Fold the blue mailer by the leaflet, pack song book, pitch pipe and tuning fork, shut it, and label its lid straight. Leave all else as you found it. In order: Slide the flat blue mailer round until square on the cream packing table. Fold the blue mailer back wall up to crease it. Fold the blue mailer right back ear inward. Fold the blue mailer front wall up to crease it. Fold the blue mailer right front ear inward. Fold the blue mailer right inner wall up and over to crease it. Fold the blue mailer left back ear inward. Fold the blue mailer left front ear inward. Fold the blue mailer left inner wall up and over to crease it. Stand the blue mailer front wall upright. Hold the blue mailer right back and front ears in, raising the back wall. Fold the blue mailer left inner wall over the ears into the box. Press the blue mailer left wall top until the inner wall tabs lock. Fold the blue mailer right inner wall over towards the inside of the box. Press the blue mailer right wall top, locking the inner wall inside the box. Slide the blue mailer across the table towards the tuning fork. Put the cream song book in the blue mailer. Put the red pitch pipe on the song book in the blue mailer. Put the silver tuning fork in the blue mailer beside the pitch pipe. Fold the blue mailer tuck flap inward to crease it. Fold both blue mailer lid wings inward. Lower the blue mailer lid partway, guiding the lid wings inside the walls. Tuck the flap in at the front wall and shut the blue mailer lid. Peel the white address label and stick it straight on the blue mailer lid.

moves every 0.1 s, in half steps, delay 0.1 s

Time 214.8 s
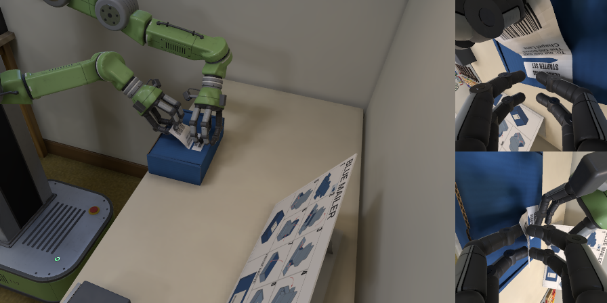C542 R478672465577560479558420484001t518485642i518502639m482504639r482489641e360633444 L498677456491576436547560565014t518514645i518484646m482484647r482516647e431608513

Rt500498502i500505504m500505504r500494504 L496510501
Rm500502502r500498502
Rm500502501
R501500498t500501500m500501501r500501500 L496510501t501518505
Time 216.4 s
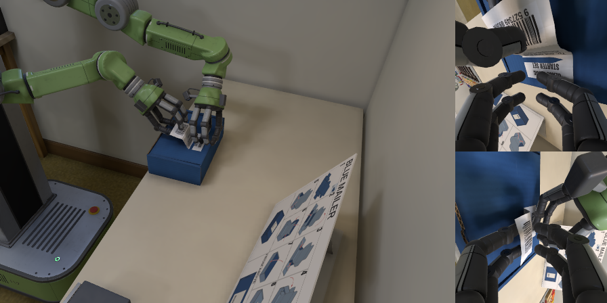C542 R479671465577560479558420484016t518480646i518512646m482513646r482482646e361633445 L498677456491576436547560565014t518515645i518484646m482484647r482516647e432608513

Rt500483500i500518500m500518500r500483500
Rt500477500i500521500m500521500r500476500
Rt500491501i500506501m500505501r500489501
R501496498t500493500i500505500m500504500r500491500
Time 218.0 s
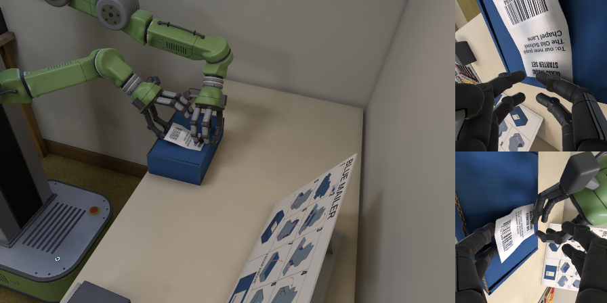C542 R476670465577560479558420484092t519443647i518551647m482556646r482441646e359633444 L499677456490576436547560565014t519514646i518484647m482484647r482516647e432608513

R434462450497470521500r500507501
R441482420490448509500t500506500i500492500m500493500r500508501
R444492405486438503500t500499500i500499500m500500499r500501500e405508455 Lt500516504i500500499
R445492402485436499500t500501500i500499500m500499500r500502500e416504475
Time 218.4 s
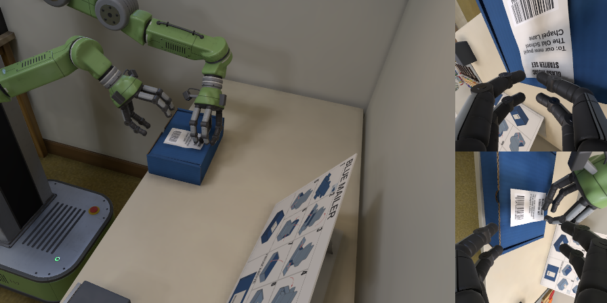C542 R462663457571570492570429498085t519447647i518549647m482550647r482449647e346631436 L498677456491576436547560564014t518515645i518484647m482484647r482516647e432608513

R446494404485436499500t500501500i500504500m500501500r500499500e435500497
R453492417487442499500t500503500e463496509
R473494455493464498500i500502500e488498509
R493498487e499500502 Lt501515505
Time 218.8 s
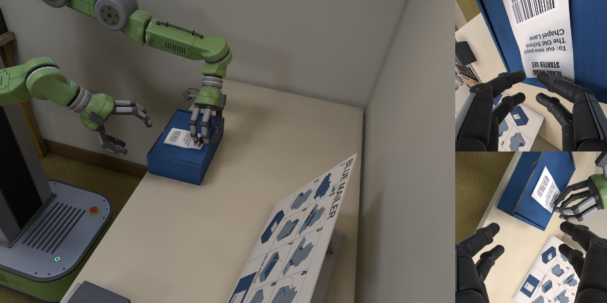C542 R451661438569571517563430534084t519449647i518549647m482550646r482450647e332632435 L498677456491576436547560565015t518515645i518484646m482484647r482516647e432609513

R500504500e502500500
Re502500500
Lt500515504
hold
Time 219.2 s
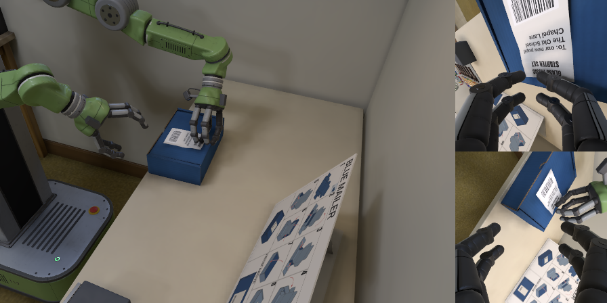C542 R450661437568570520560430539084t519450647i518550647m482550646r482449647e332632435 L498677456491576436547560565014t519515646i518484646m482484647r482516647e432608513

L492506502
L489492505504500499500
L485482508515496501500t500514504
L484486512535488500500
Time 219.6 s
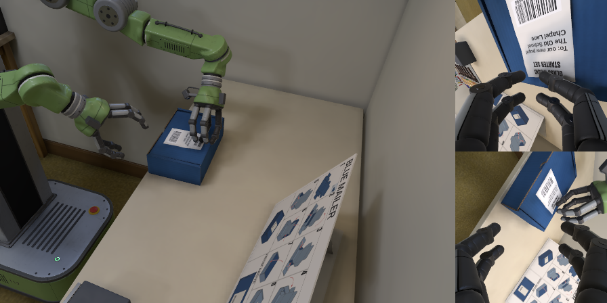C542 R450661437568570520560430539084t519450647i518550647m482550646r482449647e332632435 L497676456492577437547559566020t518521648i518484646m482484647r482516647e430609513

L483494514551482498500t500505502
L483500516559478498500t501500500
L483500516563476497500t500493499
L485502516563476497500t500490497
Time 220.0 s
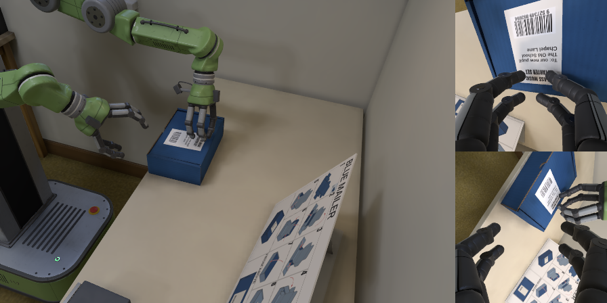C542 R450661437568570520560430539084t519450647i518550647m482550646r482449647e332632435 L495675461499595468537530588026t519527650i518484646m482484647r482516647e424608509

L487510514555478499500t500491498
L492528508533488500500t500495498
L495538505512496499500
L497526503
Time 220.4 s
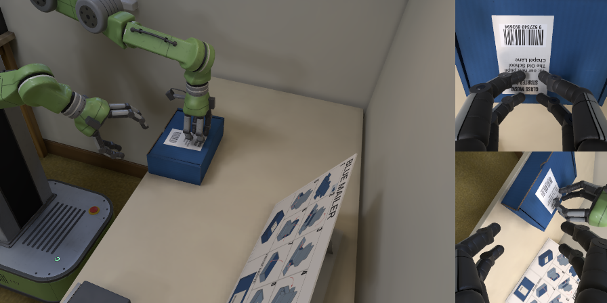C542 R450661437568570520560430539084t519450647i518550647m482550646r482449647e332632435 L493680464503600499526500596016t519517647i518484646m482484647r482516647e423605500

L494510501r500501500
L495494495
L492480485
L490478469
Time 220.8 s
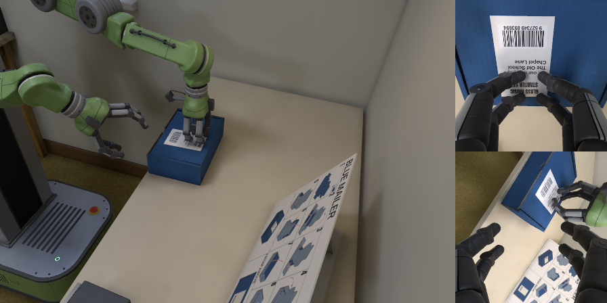C542 R450661437568570520561430539084t519450647i518550647m482550646r482449647e332632435 L493679463503600499526500597016t518516647i518484646m482484647r482516646e423605499

L487494464
L490518478
L496530493
L499522502
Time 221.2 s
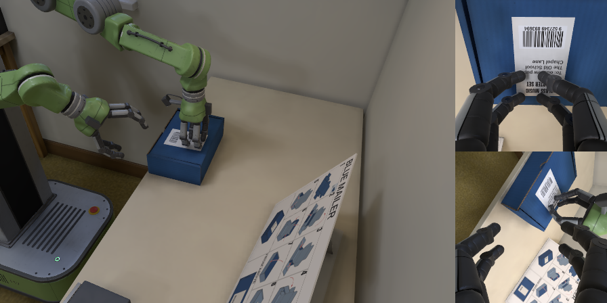C542 R450661437568570520560430539084t519450647i518550647m482550646r482449647e332632435 L491680457503600499526500597016t519516646i518484646m482484646r482516646e423604496

R500500502 L497510505
L496494507
L491480513i500500501
L483478523
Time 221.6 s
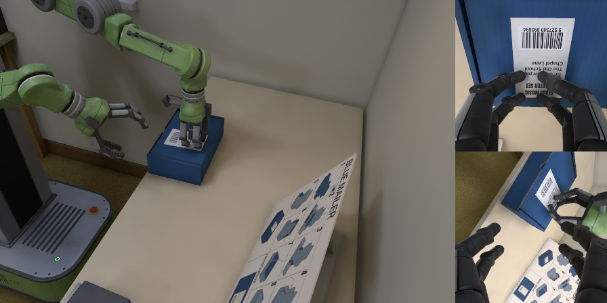C542 R450662437568570520561430539084t519450647i518550647m482550646r482449647e332632435 L491679458503600499526500596016t519516646i518484646m482484647r482516646e423604496

L474494527
L480520519
L492530508
L500522500
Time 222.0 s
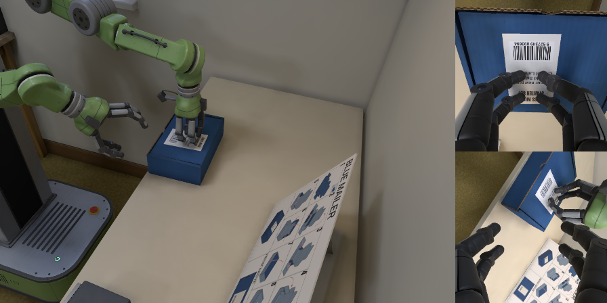C542 R449661437568570520560430539084t519450647i518550647m482550646r482449647e332632435 L488680462503600499526500596016t519516647i518484647m482484647r482516646e419607500

L498516500i500499500
hold
hold
hold
L494496501t499500501i500498501
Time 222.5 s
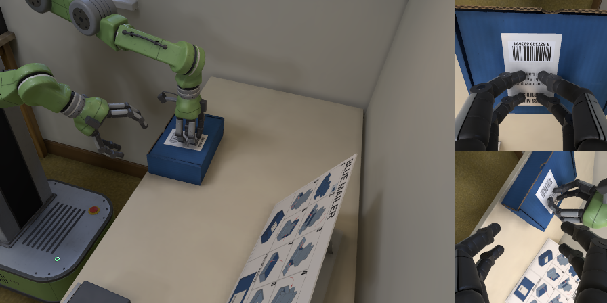C542 R450661437568570520560430539084t519450647i518550647m482550646r482449647e332632435 L488680462504600499526500596015t519516646i518485646m482484646r482516646e419607500

L486482503
L469480508
L452490514i500501500
L459514510t501500500i500501500
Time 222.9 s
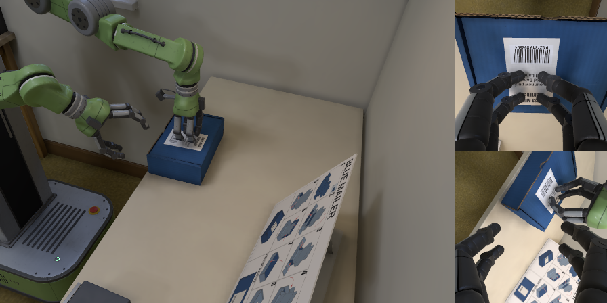C542 R450662437568570520561430539084t519450647i518550647m482550646r482449647e332632435 L486678462503600499526500597017t518516647i518483647m482484647r482516646e416608501

L483530504
L498526500
L500514500
L498498499t499500500
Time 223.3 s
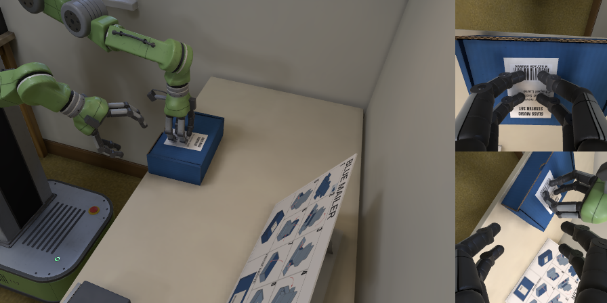C542 R449661437568570520560430539084t519450647i518550647m482550646r482449647e332632435 L480680464504600499526500596015t519516647i518485647m482484647r482516646e412610503

L491482496i500499500
L477480491
L467490490
L472514495
